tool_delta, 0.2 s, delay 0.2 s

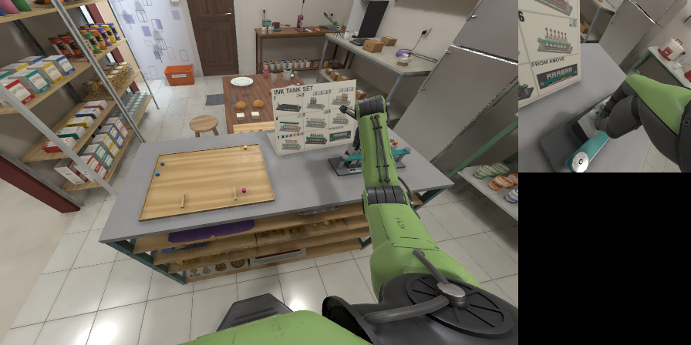R 410 458 563, 0 100 1, 82 0 58, 0, tips 22 42 122, 17 56 124, 7 45 62, -10 44 56. Base. Camera 584, 0 75 66, 100 0 0

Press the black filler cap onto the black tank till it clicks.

R498499501501499500510t494488502i501508501m500500500r500500500 B500500500
